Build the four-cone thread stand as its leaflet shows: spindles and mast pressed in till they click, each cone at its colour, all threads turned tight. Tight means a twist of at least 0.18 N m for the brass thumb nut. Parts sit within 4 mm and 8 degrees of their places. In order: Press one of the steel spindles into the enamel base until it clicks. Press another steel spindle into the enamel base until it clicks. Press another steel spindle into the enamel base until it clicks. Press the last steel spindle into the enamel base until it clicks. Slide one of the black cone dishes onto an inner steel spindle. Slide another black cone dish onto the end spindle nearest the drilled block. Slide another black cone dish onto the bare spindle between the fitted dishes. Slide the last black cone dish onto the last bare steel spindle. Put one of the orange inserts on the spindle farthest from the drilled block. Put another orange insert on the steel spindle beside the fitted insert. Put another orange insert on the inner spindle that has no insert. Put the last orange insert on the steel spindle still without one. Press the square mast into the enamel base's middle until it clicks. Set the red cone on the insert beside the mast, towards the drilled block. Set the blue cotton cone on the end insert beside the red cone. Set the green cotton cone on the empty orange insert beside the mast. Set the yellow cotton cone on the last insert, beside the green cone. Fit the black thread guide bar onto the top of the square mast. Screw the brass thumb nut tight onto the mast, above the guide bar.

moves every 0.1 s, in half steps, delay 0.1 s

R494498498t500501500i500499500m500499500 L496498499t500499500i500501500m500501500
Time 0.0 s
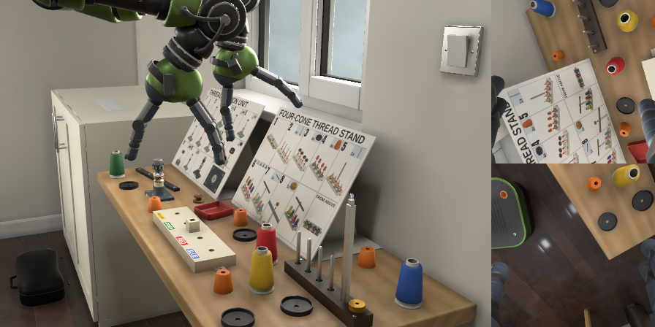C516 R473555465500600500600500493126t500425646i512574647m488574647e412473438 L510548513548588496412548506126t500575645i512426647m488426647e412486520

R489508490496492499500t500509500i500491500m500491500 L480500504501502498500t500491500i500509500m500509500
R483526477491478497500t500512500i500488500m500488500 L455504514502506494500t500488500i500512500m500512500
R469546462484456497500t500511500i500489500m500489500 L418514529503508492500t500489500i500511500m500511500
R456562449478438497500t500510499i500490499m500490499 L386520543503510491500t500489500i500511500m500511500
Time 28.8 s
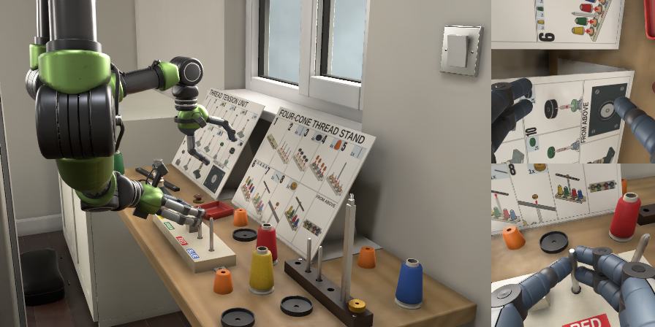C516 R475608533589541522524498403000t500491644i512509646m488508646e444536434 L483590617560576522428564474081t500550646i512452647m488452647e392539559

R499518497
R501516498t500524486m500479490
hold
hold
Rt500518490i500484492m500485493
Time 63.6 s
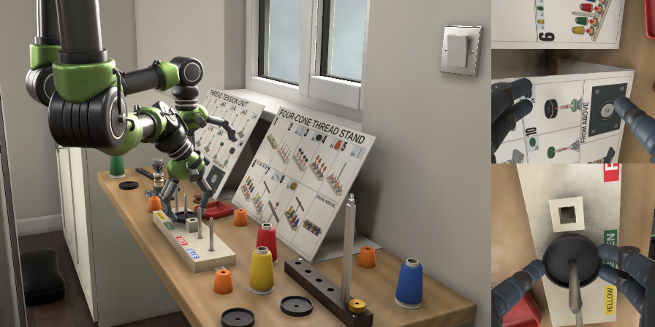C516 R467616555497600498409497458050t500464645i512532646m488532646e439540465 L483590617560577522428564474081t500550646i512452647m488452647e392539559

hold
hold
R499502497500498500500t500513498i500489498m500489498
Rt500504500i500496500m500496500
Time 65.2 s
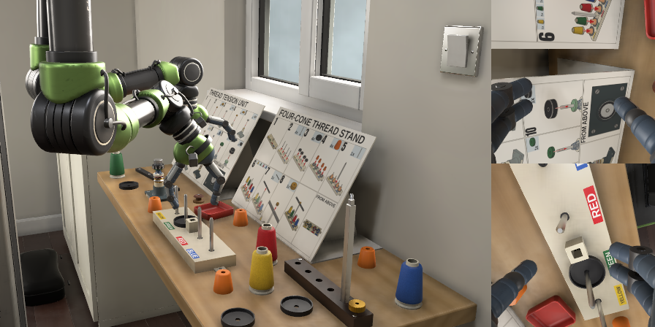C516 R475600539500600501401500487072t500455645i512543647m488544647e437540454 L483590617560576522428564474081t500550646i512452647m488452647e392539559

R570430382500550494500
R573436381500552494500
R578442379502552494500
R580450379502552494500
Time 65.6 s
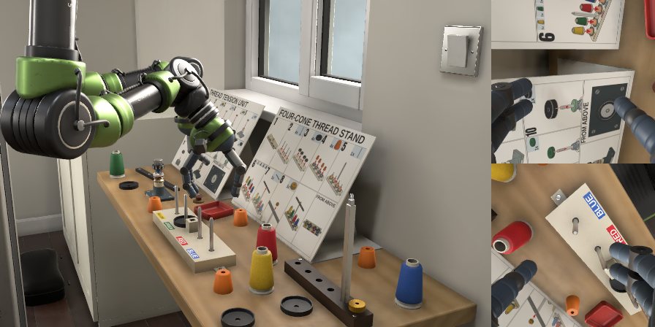C516 R487587518503600502402503519072t500455645i512543647m488544647e430538444 L483590617560576522428564474081t500550646i512452647m488452647e392539559

R584460379502554494500
R589470378501556496500
R593482378503558497500
R597498379503558499500
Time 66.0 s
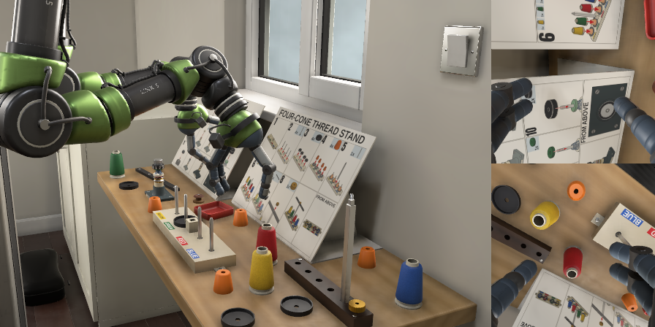C516 R503580496506600503414503551072t500455645i512543647m488544647e422537445 L483590617561576522428564474081t500550646i512452647m488452647e392539559

R595522385502562501500
R592546392501564504500
R580578409500566506500
R565604429499562508500
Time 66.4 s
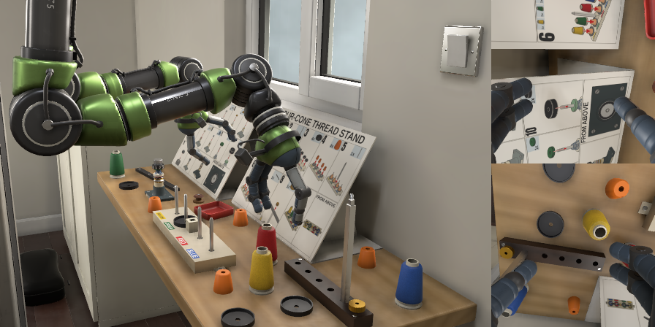C516 R519585476505600503439500579072t500455645i512543647m488544647e425539456 L483590617560576522428564474081t500550646i512452647m488452647e392539559

R540624457497556508500
R520628479497548508500
R504610493499534504500
R499580497499520502500
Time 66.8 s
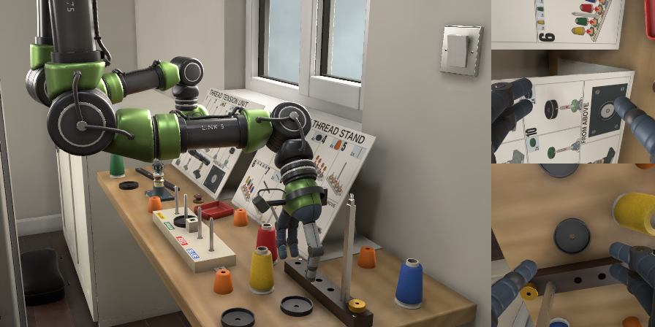C516 R526607469500600502469498595072t500455645i512543647m488544647e437540461 L483590617560577522428564474081t500550646i512452647m488452647e392539559

R496544499
hold
hold
hold
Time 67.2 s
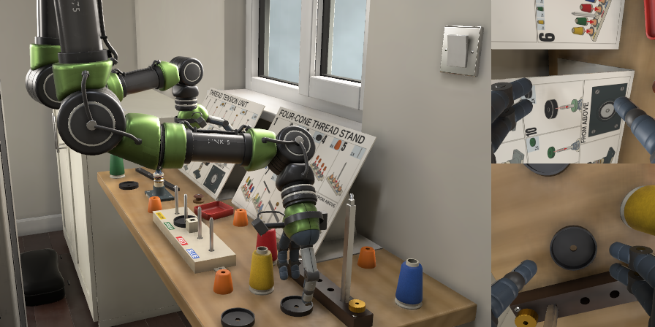C516 R526615469499600502474498597072t500455645i512543647m488544647e440540462 L483590617560576522428564474081t500550646i512452647m488452647e392539559

R500516500
R500532500
R498540499498500499500
R498538499t500504500i500496500m500496500
R498530499t500505500i500495500m500495500
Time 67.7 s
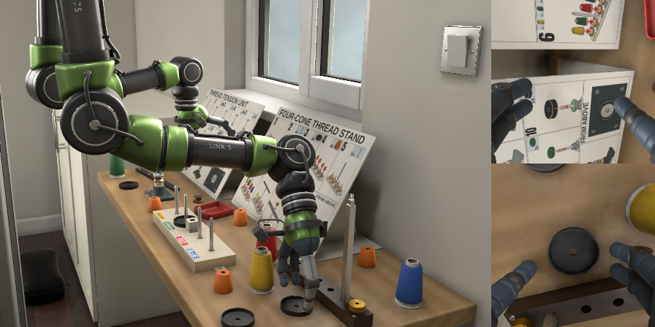C516 R526620469499600502474498597072t500455645i512543647m488544647e442540463 L483590617560577522428564474081t500550646i512452647m488452647e392539559

R498520499t500505500m500495500
R498510499t500505500i500495500m500495500
Rt500505500i500495500m500495500
Rt500505500i500495500m500495500
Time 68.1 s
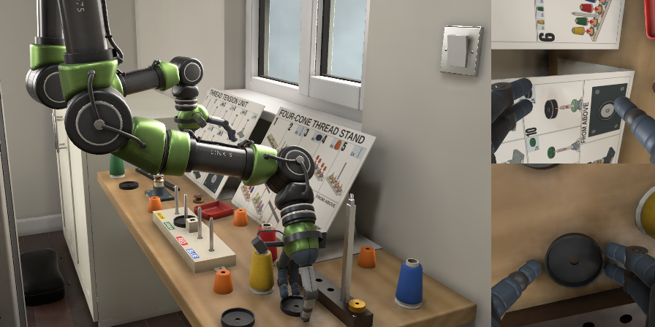C516 R526624469500600501474499597062t500460645i512539647m488539647e443540463 L483590617560577522428564474081t500550646i512452647m488452647e392539559

Rt500505500i500495500m500495500
Rt500505500i500495500m500495500
Rt500501500i500495500m500495500
Rt500503499i500497499m500497499
Rt500511498i500493498m500493498
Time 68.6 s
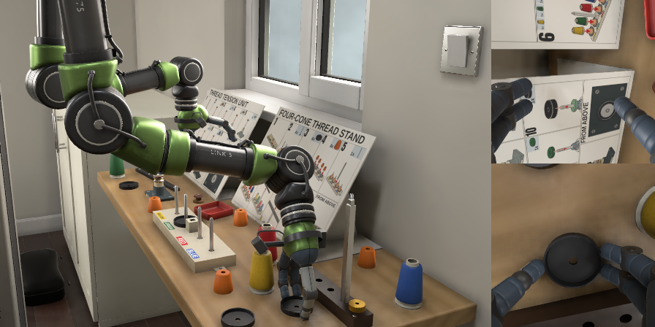C516 R526624469500600501474499597054t500463645i512534647m488534647e443540463 L483590617560577522428564474081t500550646i512452647m488452647e392539559

Rt500518496i500488497m500488497
R498502499t500519496i500487498m500487498
Rt500519496i500487498m500487498
R498498499i500486498
R498484499500494500500
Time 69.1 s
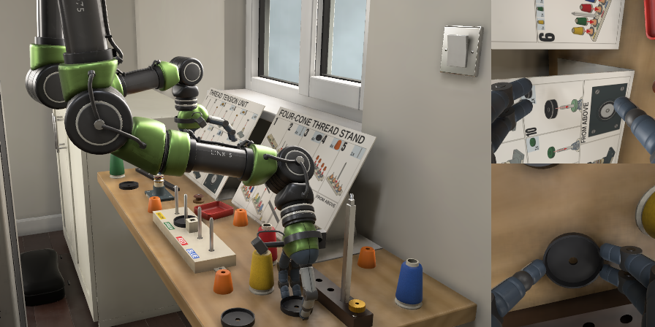C516 R526624469500600501474499597051t500465645i512534646m488533646e443540463 L483590617560576522428564474081t500550646i512452647m488452647e392539559

R499464497500484500500m500486497
R499442496501466498500
R496428492501446498500
R492414493498430499500
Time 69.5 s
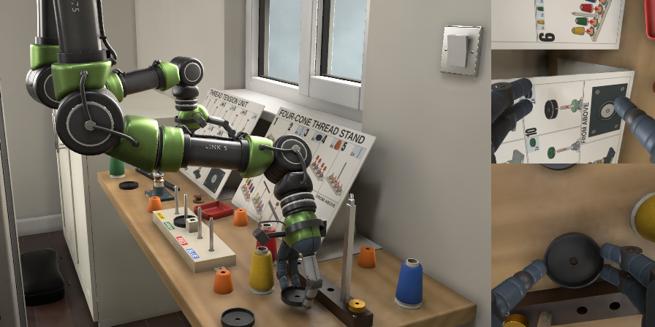C516 R526617469500600501461499592051t500466645i512534647m488533646e440540462 L483590617560577522428564474081t500550646i512452647m488452647e392539559

R485406501498420499500
R473402516496414499500
R458406536496414499500
R439418559497418501500
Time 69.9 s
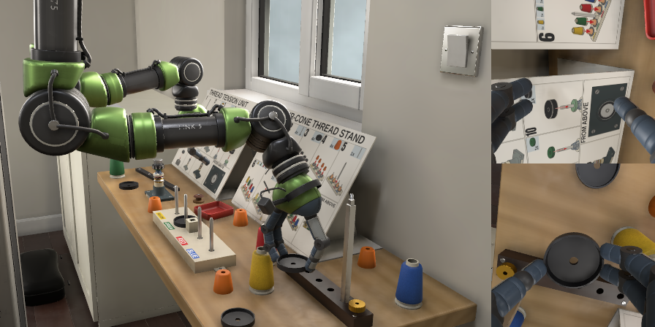C516 R523600470500600500422500562051t500466645i512534647m488533646e428539459 L483590617560576522428564474081t500550646i512452647m488452647e392539559

R424432580499424502500
R414452595501436503500
R408472606501446503500
R407490610503458503500
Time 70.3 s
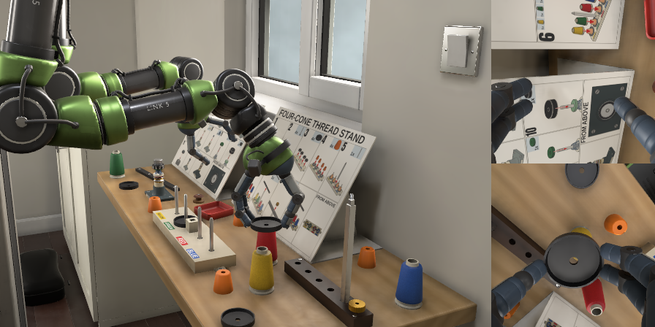C516 R510589484500600498402500522051t500466645i512534647m488533646e417537452 L483590617560577522428564474081t500550646i512452647m488452647e392539559

R408504612503466503500
R411514611504472506500
R414524608504476506500
R426528591502482505500
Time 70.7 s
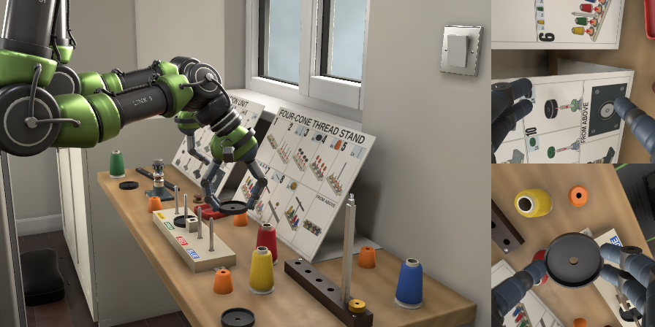C516 R494589504499600498400499500051t500466645i512534647m488533646e419536442 L483590617560577522428564474081t500550646i512452647m488452647e392539559

R444532572503486503500
R465534545
R482536521503496503500
R492526506502498501500
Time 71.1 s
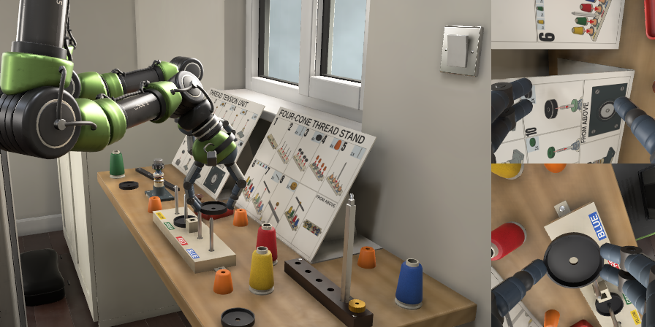C516 R485595516498600499400498492051t500466645i512534647m488533646e426537440 L483590617560577522428564474081t500550646i512452647m488452647e392539559

hold
hold
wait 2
R497500501
R497502503
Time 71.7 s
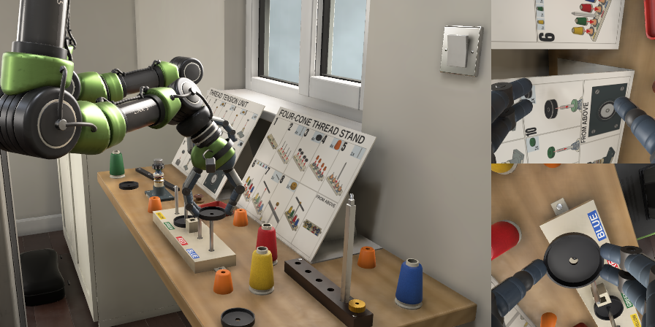C516 R485598517498600500400498491051t500466645i512534647m488533646e426537440 L483590617560577522428564474081t500550646i512452647m488452647e392539559

R497504503
R497508501
R498510499
R498510499
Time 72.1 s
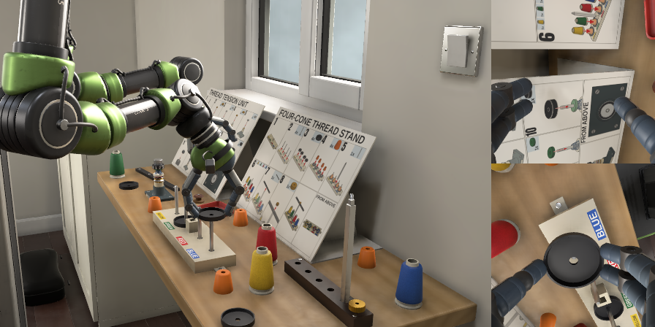C516 R485599517498600500400498492051t500466645i512534647m488533646e427537441 L483590617560577522428564474081t500550646i512452647m488452647e392539559

R498510499
R498510499
hold
hold
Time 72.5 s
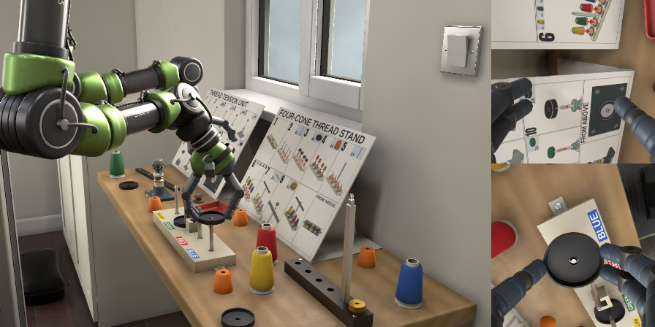C516 R484601517498600500400498492051t500466645i512534647m488533646e427537441 L483590617560577522428564474081t500550646i512452647m488452647e392539559

hold
R498518499
R498536499
R500552500
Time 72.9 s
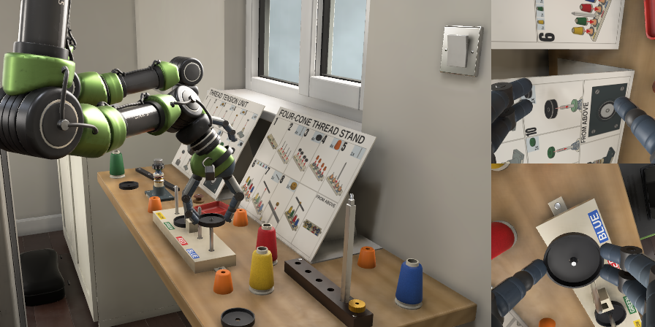C516 R484603517498600500400498491051t500466645i512534647m488533646e427537441 L483590617560576522428564474081t500550646i512452647m488452647e392539559

R500556500
R498556499
R498550499
R498540499
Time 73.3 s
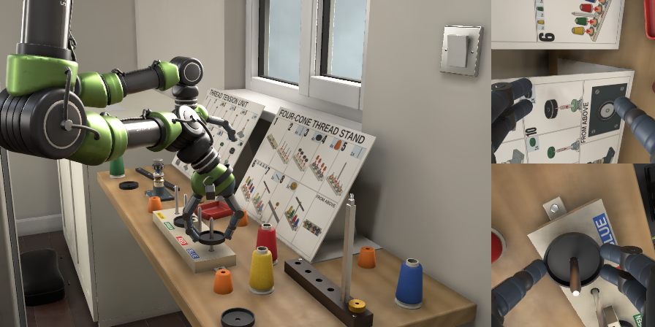C516 R484613517497600500400497492051t500466645i512534647m488533646e428537442 L483590617560577522428564474081t500550646i512452647m488452647e392539559

R500528500
R500516500
hold
R498502499
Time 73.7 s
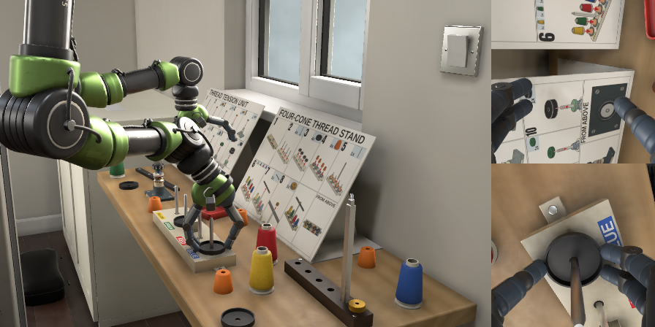C516 R485617517498600500400498492051t500466645i512534647m488533646e428538443 L483590617560576522428564474081t500550646i512452647m488452647e392539559

hold
hold
R500500500500500500500
Rt500516497i500484497
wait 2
Rt500510498i500490498m500491498
R498502499499498502500t500502500i500498500m500498500
Rt500499500i500501500m500501500
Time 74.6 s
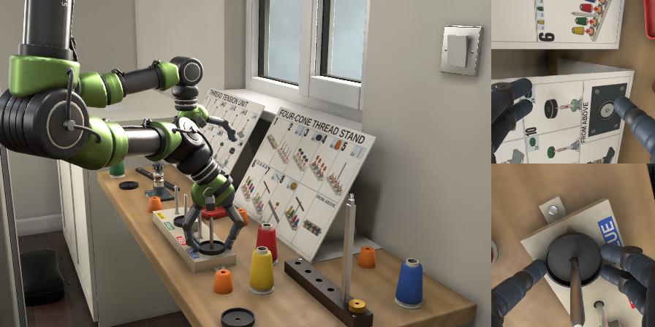C516 R485617517498600500400498492051t500466645i512535647m488534646e428538443 L483590617560576522428564474081t500550646i512452647m488452647e392539559

Rt500497500i500502500m500502500
Rt500496500i500503500m500503500
R498500499t500499500i500501500m500500499
R499488497502502501500t500492501i500506500m500507500
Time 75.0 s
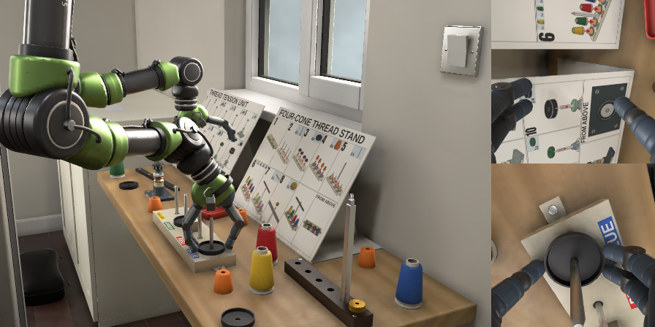C516 R485617517498600500400498491057t500463644i512537647m488537647e428538443 L483590617560576522428564474081t500550646i512452647m488452647e392539559

R499474496502506501500t500489501i500506500m500507500
R500470483500518500500t500492501
R501474466498530499500t500497500
R501474441496544499500
